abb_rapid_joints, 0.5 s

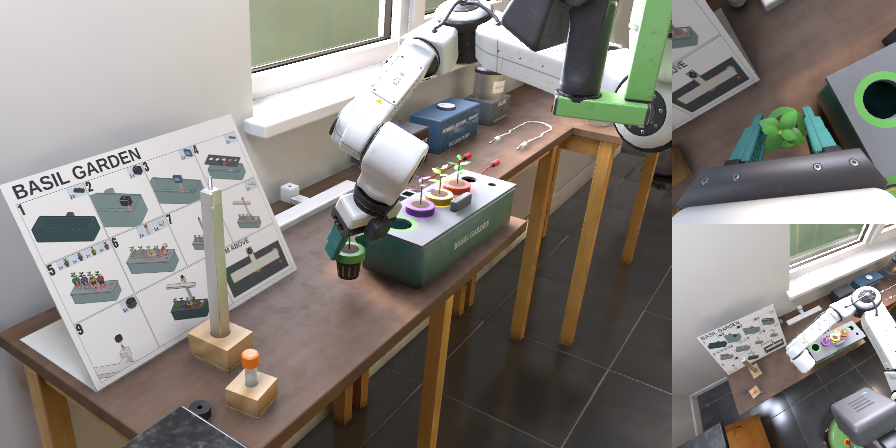R joints 35 98 -106 119 -117 87 122, 764 60 85, 41 -28 -87, -56 -83 0, 52. Torso joints 345. Base. Camera 423 976 604, 33 -83 -44, -93 -38 2
MoveAbsJ [34.8,98.4,-106.3,118.8,-116.8,86.7,122.0], vmax, fine, tool0;
g_MoveTo 51.8;
Set_torso [345.4];
Set_base [0.0,0.0,0.0];

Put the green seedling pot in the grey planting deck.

MoveAbsJ [38.5,104.7,-98.5,118.7,-103.6,95.4,131.8], vmax, fine, tool0;
g_MoveTo 41.5;
Set_torso [346.3];
Set_base [0.1,-0.2,0.0];
